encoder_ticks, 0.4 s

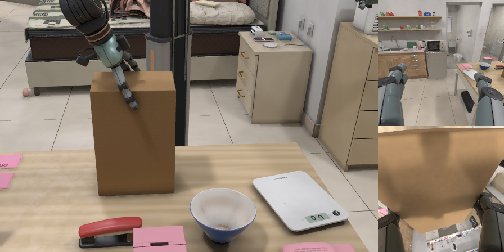R joints -14 71 52 -68 78 0, 324 -644 284, 17 44 -88, -70 69 21, 126, tips 0 -75 144, 12 71 147, -12 70 147. L joints 14 27 71 113 -58 -5, 633 265 394, 65 -76 -7, -76 -64 -8, 126, tips 0 75 145, 12 -74 147, -12 -74 147. Torso joints 931. Camera 1038 -1333 693, -54 70 -46, 78 62 3
1889,2860,2643,1269,2940,2052,126,0,-75,144,12,71,147,-12,70,147,2212,2357,2858,3335,1390,1994,126,0,75,145,12,-74,147,-12,-74,147,931

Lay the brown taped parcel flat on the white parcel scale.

1816,2907,2679,1349,2899,2053,114,0,-52,150,12,45,153,-12,38,151,2211,2359,2857,3339,1389,1991,126,0,75,145,12,-74,147,-12,-74,147,932
